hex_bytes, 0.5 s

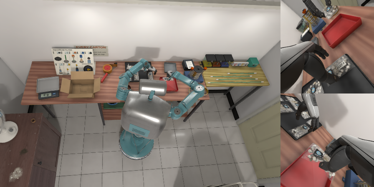R 464 1593 1107, 0 100 1, -19 -1 98, 18, tips 15 25 124, 21 58 126, 4 58 126. L 286 1662 1200, 0 100 0, -99 0 -13, 70, tips 15 -4 124, 21 -89 125, 4 -89 125. Base. Camera 1734, 8 87 49, 100 -10 0

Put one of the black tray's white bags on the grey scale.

800800800800800800F6C80080080080080080080080080080383B9FE8017FF81D55D7FE7B4800801823804801812800800800800
